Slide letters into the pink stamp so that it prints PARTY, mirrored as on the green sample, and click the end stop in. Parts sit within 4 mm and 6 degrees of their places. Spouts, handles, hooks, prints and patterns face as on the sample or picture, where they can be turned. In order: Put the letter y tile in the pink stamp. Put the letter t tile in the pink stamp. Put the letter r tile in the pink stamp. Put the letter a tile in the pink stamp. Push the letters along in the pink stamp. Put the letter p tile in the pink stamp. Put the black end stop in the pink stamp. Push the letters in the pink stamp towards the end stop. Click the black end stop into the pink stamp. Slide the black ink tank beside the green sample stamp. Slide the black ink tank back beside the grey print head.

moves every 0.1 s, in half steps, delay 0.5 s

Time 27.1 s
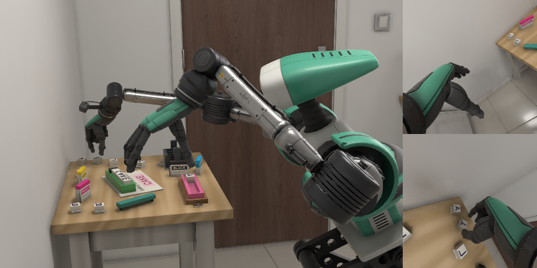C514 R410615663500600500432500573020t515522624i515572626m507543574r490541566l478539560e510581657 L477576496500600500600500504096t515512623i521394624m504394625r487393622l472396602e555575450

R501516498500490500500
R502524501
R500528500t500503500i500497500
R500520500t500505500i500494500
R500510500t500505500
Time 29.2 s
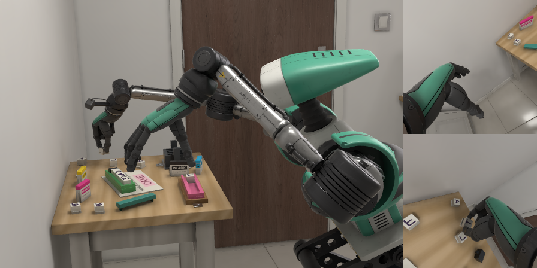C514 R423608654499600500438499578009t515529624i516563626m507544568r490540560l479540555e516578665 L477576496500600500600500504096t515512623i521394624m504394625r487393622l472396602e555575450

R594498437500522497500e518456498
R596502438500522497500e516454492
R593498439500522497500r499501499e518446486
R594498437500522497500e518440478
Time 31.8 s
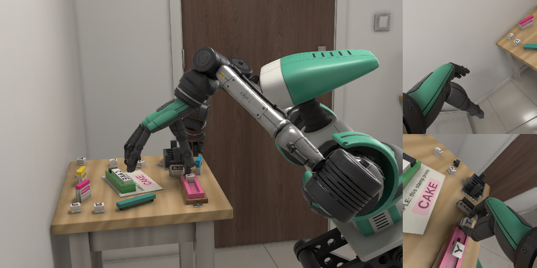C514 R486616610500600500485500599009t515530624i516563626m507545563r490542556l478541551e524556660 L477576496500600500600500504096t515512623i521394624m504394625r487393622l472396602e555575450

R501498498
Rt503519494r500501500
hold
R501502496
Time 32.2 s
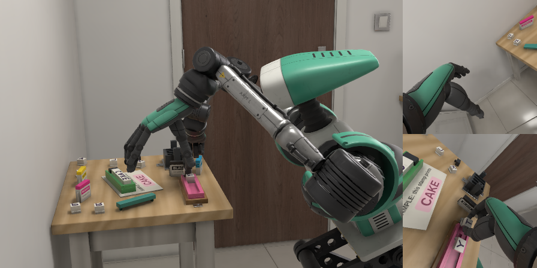C514 R486617608500600500485500599009t515530624i516563626m507545563r490542556l478541551e523556659 L477576496500600500600500504096t515512623i521394624m504394625r487393622l472396602e555575450

R502504487
R504506478
R504506474
R505506472
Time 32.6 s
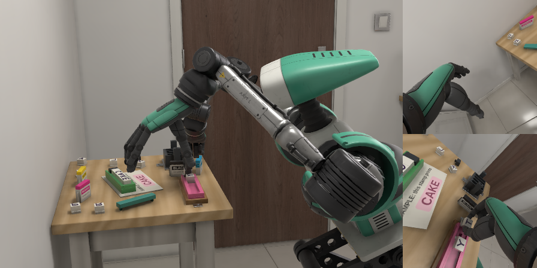C514 R486616608500600500485500599009t516529624i516563626m507545563r490543556l478541551e523555659 L477576496500600500600500504096t515512623i521394624m504394625r487393622l472396602e555575450

R505506472
R504506474
R504506474
R505506476
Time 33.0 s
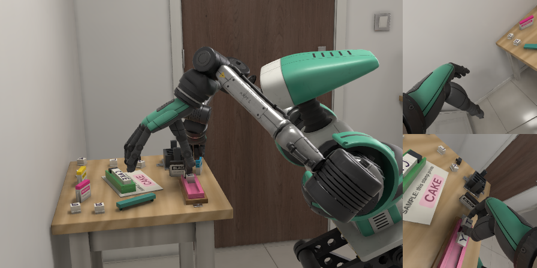C514 R487617603500600500485500599009t516530624i516563626m507545563r490543556l478541551e521555655 L477576496500600500600500504096t515512623i521394624m504394625r487393622l472396602e555575450

R505504479t502516495i502483494
R502504487t501507498i501492498
R501502496t500499500i500501500
hold
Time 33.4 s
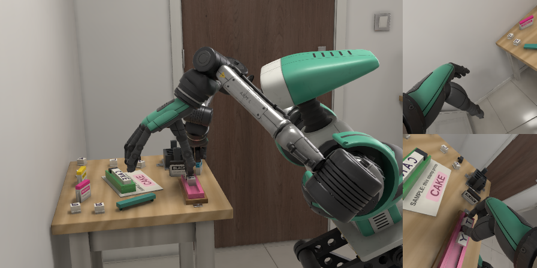C514 R488617599500600500485500599009t516530624i516563626m507545563r490543556l478541551e519555650 L477576496500600500600500504096t515512623i521394624m504394625r487393622l472396602e555575450

Rt500499500i500502500
Rt500498500i500502500
Rt500496500i500503500
Rt500495500i500505500m500499505r500498503l500500503
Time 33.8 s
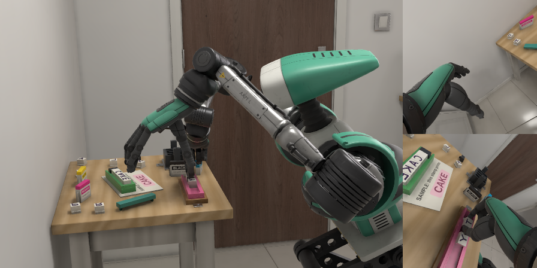C514 R488617596500600500485500599010t516529624i516564626m507545563r490543556l478541551e518555648 L477576496500600500600500504096t515512623i521394624m504394625r487393622l472396602e555575450

Rm500500506l500499503
Ri499502500m499500506r500498507l501498506
Rm499500506r500500504l500499503
Rm500499505r500500503l500500503
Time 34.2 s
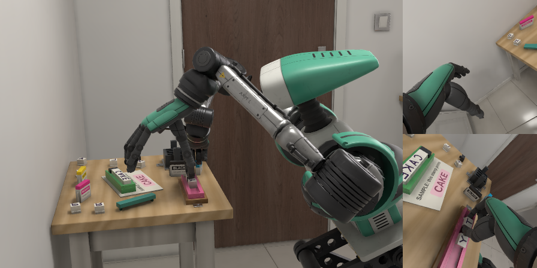C514 R488618596500600500485500599015t515526624i516567626m507545563r490543556l478541551e518555648 L477576496500600500600500504096t515512623i521394624m504394625r487393622l472396602e555575450

Rm500500502r500500502l500500502
R498496499m500500502r500500502
R495490496500496500500r500500502e505492496
R489482492500486500500t500499500i500501499r500500502l501500501e506490495
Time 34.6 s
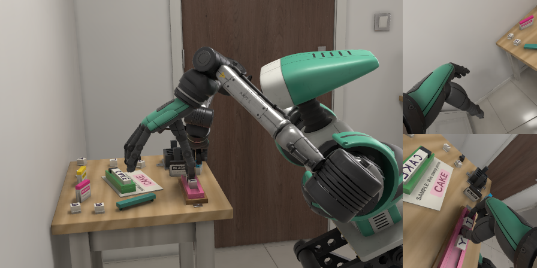C514 R488618596500600500485500599019t515523624i515571626m506544570r490541562l478540556e518555648 L477576496500600500600500504096t515512623i521394624m504394625r487393622l472396602e555575450

R472476480500472500500e501492491
R456476468500458500500i500501500r500499501e496496485
R440484457500446500500e491502481
R429494449500438500500e487510481
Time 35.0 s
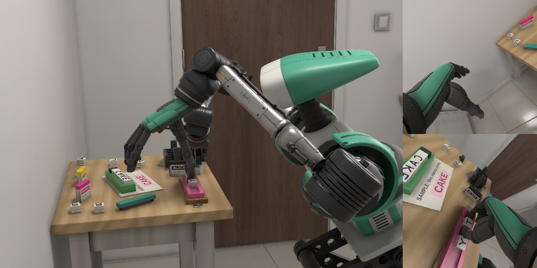C514 R488617595500600500484500599019t515523624i515571626m506543574r490541564l478540558e519554648 L477576496500600500600500504096t515512623i521394624m504394625r487393622l472396602e555575450

R421498446500434500500e487512483
R421500446500432500500e486514485
R422500444499432502500e485518489
R422498444499432502500e486520492
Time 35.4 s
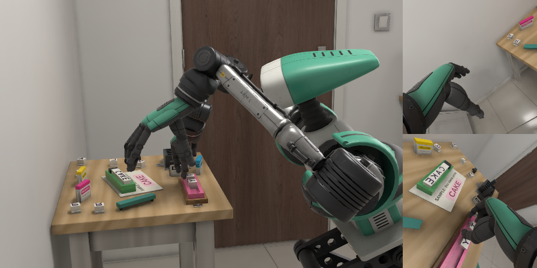C514 R477612588501600500451500587021t515522624i515572626m506543574r490540566l479540559e518553645 L477576496500600500600500504096t515512623i521394624m504394625r487393622l472396602e555575450

R422502444499432502500e483526493
R421500446497432500500e481528489
R422500444497434500500e479534485
R425504446499434502500e480536480
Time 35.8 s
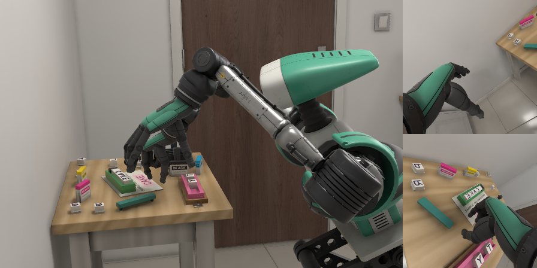C514 R461612577501600501418500558021t515522624i515572626m506543574r490540566l479540559e515556641 L477576496500600500600500504096t515512623i521394624m504394625r487393622l472396602e555575450

R433510452498440503500
R445516460496448502500
R461514475496464502500
R479512485499478502500
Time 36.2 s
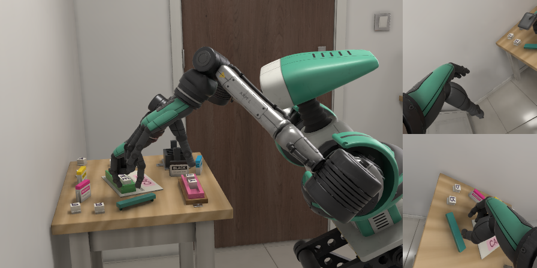C514 R444612566501600501401501511021t515522624i515572626m506543574r490540566l479540559e511562637 L477576496500600500600500504096t515512623i521394624m504394625r487393622l472396602e555575450

hold
hold
hold
R497508500500504500500
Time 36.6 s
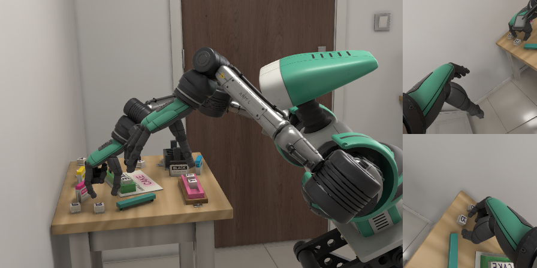C514 R432615558500600500403501474021t515522624i515572626m506543574r490540566l479540559e507570632 L477576496500600500600500504096t515512623i521394624m504394625r487393622l472396602e555575450

R496516499500506500500
R498524499500506500500
R500526500t500502500i500497500
R500518500t500504500i500494500
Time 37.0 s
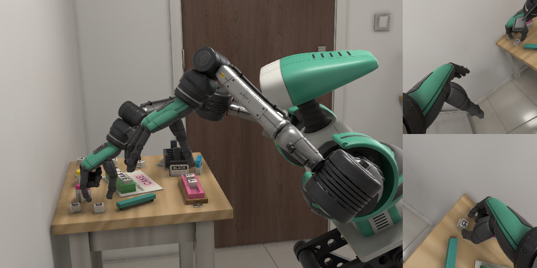C514 R431616557500600500405500470021t515522624i515572626m506543574r490540566l479540559e506572632 L477576496500600500600500504096t515512623i521394624m504394625r487393622l472396602e555575450

R500508500t500504500
Rt500504500i500494500
R503500500t500503500i500494500
R502500501t499503500i500494500
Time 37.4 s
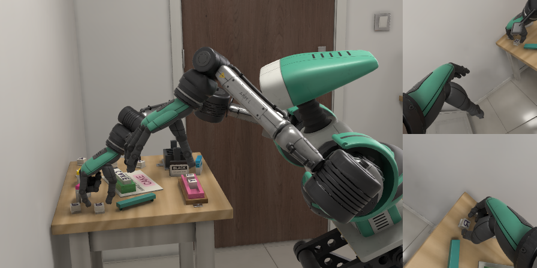C514 R430621557500600500404500473019t515523624i515571626m506543574r490540566l479540559e505573631 L477576496500600500600500504096t515512623i521394624m504394625r487393622l472396602e555575450

Rt500501500i500498499
Rt500506499i501493498m500500499
Rt501513496i502487495m500500497r500500497l500500498
R500498500t502519494i503482493
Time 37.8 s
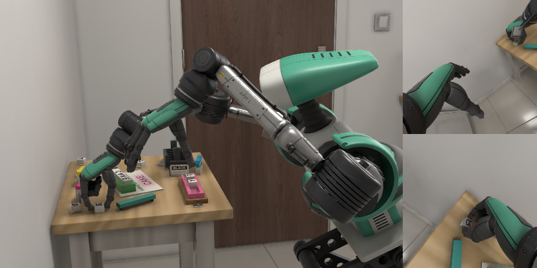C514 R430622556500600500404500473012t515527624i515564626m506543574r490540566l479540559e505574631 L477576496500600500600500504096t515512623i521394624m504394625r487393622l472396602e555575450

R503490502500502500500i503483494m500500497r500500497l501500497
R510478507500508500500i503483494m500500497r500500497e508480506
R522462521500522500500m500500497l501501498
R534450535500536500500m500500497r500500497l500500498
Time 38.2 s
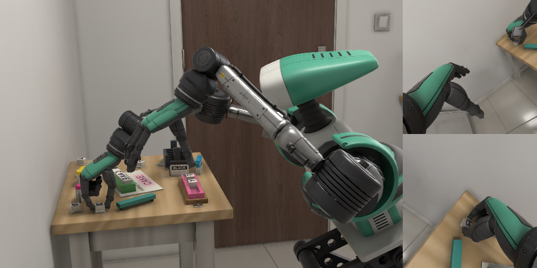C514 R430622557500600500404500473010t515528624i515562625m506544573r490540565l479540559e505574631 L477576496500600500600500504096t515512623i521394624m504394625r487393622l472396602e555575450

R547450548500548500500
R558458559500556500500m500500497r500501497l500500498
R565474567500560500500e527458534
R569488572501562498500m500500497r500501498l500501498e529462535
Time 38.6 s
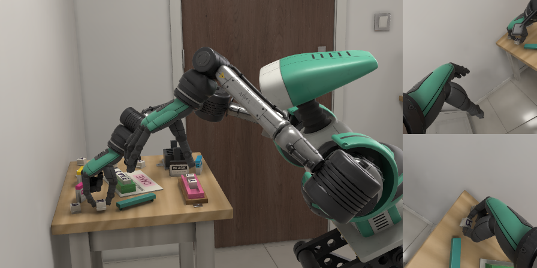C514 R433617559500600500402500481009t515528624i516562625m506544569r490540561l479540555e507570633 L477576496500600500600500504096t515512623i521394624m504394625r487393622l472396602e555575450

R574494575501562498500e525470533
R575500574501560498500m500501498r500501498e524478532
R572500574503560500500
R574500575501562498500m500501498r500501499l500501499
